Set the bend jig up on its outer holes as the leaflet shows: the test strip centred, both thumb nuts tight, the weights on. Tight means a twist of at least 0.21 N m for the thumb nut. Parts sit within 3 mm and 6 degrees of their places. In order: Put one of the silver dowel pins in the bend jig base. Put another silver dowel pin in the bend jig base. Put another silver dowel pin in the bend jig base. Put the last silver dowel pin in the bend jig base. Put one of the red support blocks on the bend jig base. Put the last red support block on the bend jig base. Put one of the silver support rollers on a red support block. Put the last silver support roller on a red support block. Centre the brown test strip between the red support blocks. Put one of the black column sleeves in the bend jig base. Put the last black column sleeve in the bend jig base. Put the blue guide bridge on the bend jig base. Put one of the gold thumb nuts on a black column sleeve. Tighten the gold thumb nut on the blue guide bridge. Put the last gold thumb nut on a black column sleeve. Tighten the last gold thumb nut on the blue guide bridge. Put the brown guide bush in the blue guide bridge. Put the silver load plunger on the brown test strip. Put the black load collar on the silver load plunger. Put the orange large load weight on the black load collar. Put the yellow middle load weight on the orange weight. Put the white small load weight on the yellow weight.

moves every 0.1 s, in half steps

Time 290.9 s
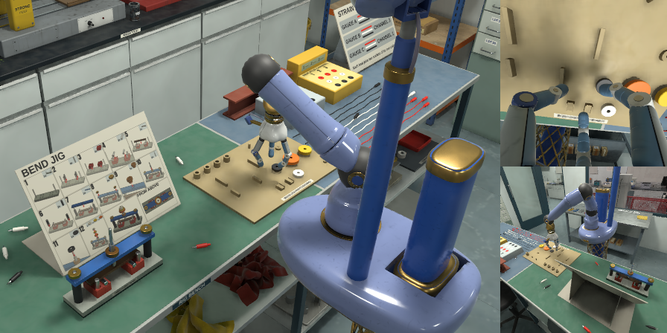C536 R526786661500600499588500547054t500465647i530518646m470517646e512677595

R550530556502502500500
R528532533
R511522514
hold
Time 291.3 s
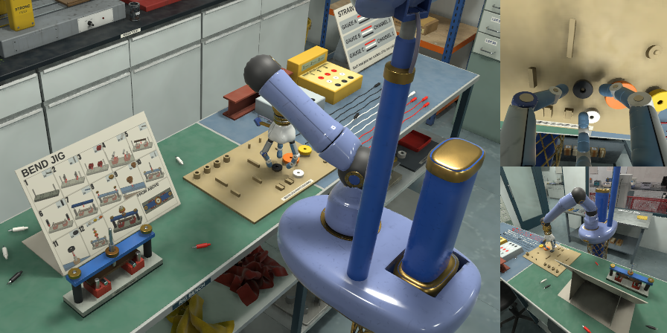C536 R533793670500600499588500547054t500465647i530518646m470517646e513682606

R500500500
hold
hold
hold
hold
